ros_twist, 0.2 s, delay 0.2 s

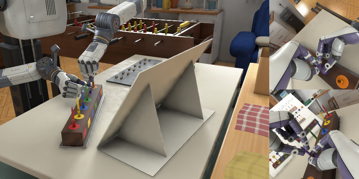R 452 -53 73, 77 58 -27, 60 -80 0, 0, tips 15 37 124, 17 55 125, 6 45 63, -10 43 56, -22 42 51. L 457 -50 108, 0 1 -100, -10 100 1, 0, tips 15 -39 124, 16 -54 125, 6 -45 63, -10 -42 56, -22 -42 51. Base. Camera 1149 -628 448, -58 71 -40, 77 63 0

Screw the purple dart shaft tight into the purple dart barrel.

right_twist: {linear: {x: 0.000, y: 0.000, z: 0.000}, angular: {x: 0.00, y: 0.00, z: 0.00}}
right_gripper: {position: 0.000}
right_thumb: {thumb_x: 0.000, thumb_y: 0.000, thumb_z: 0.000}
right_index: {index_x: 0.000, index_y: 0.000, index_z: 0.000}
right_middle: {middle_x: 0.000, middle_y: 0.000, middle_z: 0.000}
right_ring: {ring_x: 0.000, ring_y: 0.000, ring_z: 0.000}
right_little: {little_x: 0.000, little_y: 0.000, little_z: 0.000}
left_twist: {linear: {x: -0.004, y: -0.002, z: -0.003}, angular: {x: 0.03, y: -0.01, z: -1.86}}
left_gripper: {position: 0.000}
left_thumb: {thumb_x: 0.000, thumb_y: 0.000, thumb_z: 0.000}
left_index: {index_x: 0.000, index_y: 0.000, index_z: 0.000}
left_middle: {middle_x: 0.000, middle_y: 0.000, middle_z: 0.000}
left_ring: {ring_x: 0.000, ring_y: 0.000, ring_z: 0.000}
left_little: {little_x: 0.000, little_y: 0.000, little_z: 0.000}
cmd_vel: {linear: {x: 0.000, y: 0.000}, angular: {z: 0.00}}
